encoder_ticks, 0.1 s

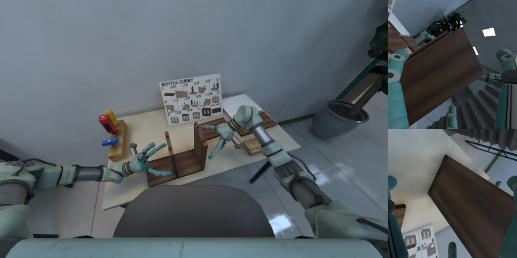R joints 39 23 -32 85 -136 117 71, 479 -74 131, -21 68 -71, -21 68 71, 142, tips 0 -101 134, 87 50 134, -88 51 134. L joints 54 54 -114 92 19 78 167, 402 142 173, 28 -92 28, -9 26 96, 142, tips 0 89 143, 77 -44 143, -77 -44 143. Torso joints 397. Base. Head 0 49. Camera 104 1 689, 66 0 -75, 0 -100 0
2497,2313,1685,3020,497,3378,2861,142,0,-101,134,87,50,134,-88,51,134,2657,2657,751,3096,2264,2931,3945,142,0,89,143,77,-44,143,-77,-44,143,397,0,0,2048,2049,2603

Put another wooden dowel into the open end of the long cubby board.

2507,2323,1686,3018,505,3388,2856,142,0,-100,134,87,51,134,-88,50,134,2694,2729,744,3148,2207,2947,3954,142,0,89,143,76,-45,143,-76,-45,144,397,0,0,2048,2049,2603
